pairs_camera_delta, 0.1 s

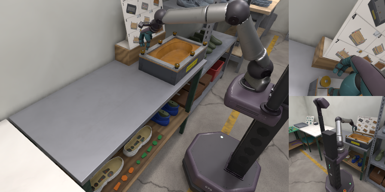R 2 -302 1192, -7 77 63, -50 -58 65, 37, tips 15 21 125, 24 73 125, 6 73 125, -10 41 66, -22 40 59. Base. Camera 1509, 7 -77 -64

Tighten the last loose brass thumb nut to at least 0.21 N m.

position x=+18 y=-17 z=+18 rotation rx=+1.1 ry=-8.9 rz=-7.0 grip=-1 thumb thumb_x=+0 thumb_y=+0 thumb_z=+0 index index_x=+0 index_y=+0 index_z=+0 middle middle_x=+0 middle_y=+0 middle_z=+0 ring ring_x=+0 ring_y=+0 ring_z=-1 little little_x=+0 little_y=+0 little_z=+0 | base forward=+0 left=+0 turn_left=+0.0
